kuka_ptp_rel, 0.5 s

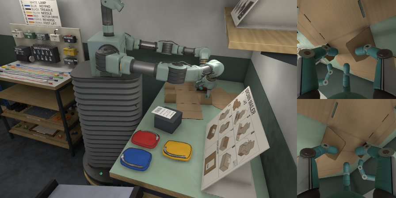R joints 86 20 -92 60 -90 77 106, 639 -42 73, 4 49 -87, 6 87 50, 47, tips 0 -32 134, 27 15 132, -27 15 132. L joints 78 17 -72 49 -109 95 86, 646 58 65, -3 -51 -86, 5 86 -51, 46, tips 0 32 135, 27 -16 133, -27 -15 132. Torso joints 309. Base. Camera 283 -1164 645, -1 87 -49, 100 2 1

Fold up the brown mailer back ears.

R: PTP_REL {A1 7.09, A2 -7.42, A3 -9.82, A4 -7.84, A5 -5.28, A6 12.12, A7 -2.76}
R: GRIP(46.4)
R: SET_thumb({thumb_x 0.0, thumb_y 1.2, thumb_z -1.0})
L: PTP_REL {A1 4.64, A2 4.12, A3 -8.16, A4 26.73, A5 -10.29, A6 4.41, A7 0.50}
L: GRIP(46.1)
L: SET_thumb({thumb_x 0.0, thumb_y -1.5, thumb_z -1.0})
